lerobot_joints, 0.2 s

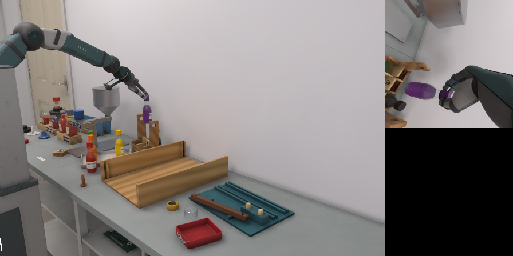R joints 90 43 72 12 -56, 37 -765 289, -50 -44 -75, 66 -75 0, 18, tips 15 30 124, 24 63 125, 6 64 125. Torso joints 642. Base. Camera -1130 279 555, 62 -74 -26, -77 -64 0
{"j1.pos": 90.3, "j2.pos": 42.9, "j3.pos": 71.7, "j4.pos": 12.1, "j5.pos": -56.2, "grip.pos": 19, "thumb_x.pos": 15.5, "thumb_y.pos": 30.2, "thumb_z.pos": 124.3, "index_x.pos": 24.0, "index_y.pos": 62.7, "index_z.pos": 125.2, "middle_x.pos": 6.2, "middle_y.pos": 63.7, "middle_z.pos": 125.1, "t1.pos": 641.8, "forward.pos": 0.0, "left.pos": 0.0, "turn_left.pos": 0.0}

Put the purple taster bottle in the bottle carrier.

{"j1.pos": 91.1, "j2.pos": 48.0, "j3.pos": 66.1, "j4.pos": 12.0, "j5.pos": -56.3, "grip.pos": 3, "thumb_x.pos": 15.8, "thumb_y.pos": 43.3, "thumb_z.pos": 120.3, "index_x.pos": 23.0, "index_y.pos": 56.4, "index_z.pos": 123.3, "middle_x.pos": 5.9, "middle_y.pos": 57.8, "middle_z.pos": 123.3, "t1.pos": 641.8, "forward.pos": 0.0, "left.pos": 0.0, "turn_left.pos": 0.0}
